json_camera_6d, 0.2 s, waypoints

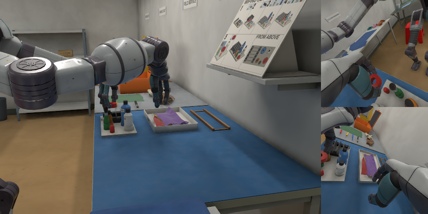R -4 -24 1235, 1 97 25, 31 -24 92, 44, tips 21 26 153, 30 90 154, 5 90 154. L -226 -21 1319, 0 98 21, 37 -19 91, 45, tips 22 -25 153, 30 -90 155, 5 -91 154. Base. Camera 455, -2 -97 -25
{"right": {"position": [-0.004, -0.024, 1.235], "rotation": [-0.950, -0.066, 0.305, 0.312, -0.244, 0.918], "gripper": 0.044, "thumb": [0.021, 0.026, 0.153], "index": [0.030, 0.090, 0.154], "middle": [0.005, 0.090, 0.154]}, "left": {"position": [-0.226, -0.021, 1.319], "rotation": [-0.930, -0.072, 0.361, 0.368, -0.192, 0.910], "gripper": 0.045, "thumb": [0.022, -0.025, 0.153], "index": [0.030, -0.090, 0.155], "middle": [0.005, -0.091, 0.154]}, "base": [0.000, 0.000, 0.000]}

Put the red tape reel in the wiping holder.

{"right": {"position": [-0.004, -0.024, 1.236], "rotation": [-0.950, -0.065, 0.305, 0.312, -0.244, 0.918], "gripper": 0.044, "thumb": [0.021, 0.026, 0.153], "index": [0.030, 0.090, 0.154], "middle": [0.005, 0.090, 0.154]}, "left": {"position": [-0.228, -0.002, 1.321], "rotation": [-0.930, -0.070, 0.360, 0.367, -0.190, 0.911], "gripper": 0.030, "thumb": [0.022, -0.029, 0.153], "index": [0.030, -0.088, 0.155], "middle": [0.006, -0.089, 0.154]}, "base": [0.000, 0.000, 0.000]}
